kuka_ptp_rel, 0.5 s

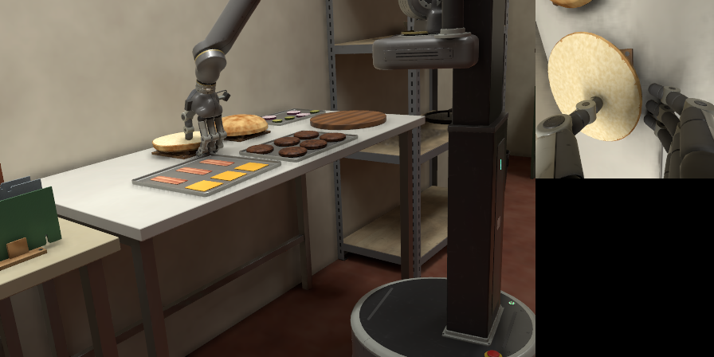R joints -34 59 0 83 -46 33 -107, 675 321 893, 36 -11 -93, -89 25 -37, 74, tips 0 -50 176, 30 47 178, 0 47 178, -30 47 178. Torso joints 883. Base. Camera -424 1677 1252, 51 -81 -28, -86 -51 -8

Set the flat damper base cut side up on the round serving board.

PTP_REL {A1 -5.35, A2 1.06, A3 -6.14, A4 1.29, A5 -2.49, A6 -4.47, A7 8.58}
GRIP(63.8)
SET_thumb({thumb_x 0.0, thumb_y 6.5, thumb_z -1.0})
SET_index({index_x 0.0, index_y -4.6, index_z -0.3})
SET_middle({middle_x 0.0, middle_y -5.0, middle_z -0.2})
SET_ring({ring_x 0.0, ring_y -4.7, ring_z -0.3})
